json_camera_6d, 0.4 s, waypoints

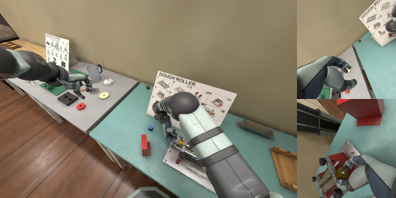R 154 211 545, 72 43 -54, -22 89 41, 36, tips 13 15 104, 20 64 105, 5 64 105, -8 34 55. L -262 -24 456, 0 70 72, -17 71 -69, 30, tips 13 -18 104, 20 -60 105, 5 -60 105, -8 -34 55. Base. Camera 1480, 0 -70 -71
{"right": {"position": [0.154, 0.211, 0.545], "rotation": [-0.655, 0.176, -0.734, -0.219, 0.886, 0.408], "gripper": 0.036, "thumb": [0.013, 0.015, 0.104], "index": [0.020, 0.064, 0.105], "middle": [0.005, 0.064, 0.105], "ring": [-0.008, 0.034, 0.055]}, "left": {"position": [-0.262, -0.024, 0.456], "rotation": [0.985, 0.123, -0.119, -0.171, 0.707, -0.687], "gripper": 0.030, "thumb": [0.013, -0.018, 0.104], "index": [0.020, -0.060, 0.105], "middle": [0.005, -0.060, 0.105], "ring": [-0.008, -0.034, 0.055]}, "base": [0.000, 0.000, 0.000]}

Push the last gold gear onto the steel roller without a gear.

{"right": {"position": [0.145, 0.167, 0.546], "rotation": [-0.649, 0.218, -0.729, -0.235, 0.854, 0.464], "gripper": 0.036, "thumb": [0.012, 0.015, 0.104], "index": [0.020, 0.065, 0.105], "middle": [0.005, 0.063, 0.105], "ring": [-0.008, 0.034, 0.055]}, "left": {"position": [-0.262, -0.025, 0.456], "rotation": [0.985, 0.124, -0.118, -0.171, 0.706, -0.687], "gripper": 0.029, "thumb": [0.013, -0.018, 0.104], "index": [0.020, -0.060, 0.105], "middle": [0.005, -0.060, 0.105], "ring": [-0.008, -0.033, 0.055]}, "base": [0.000, 0.000, 0.000]}
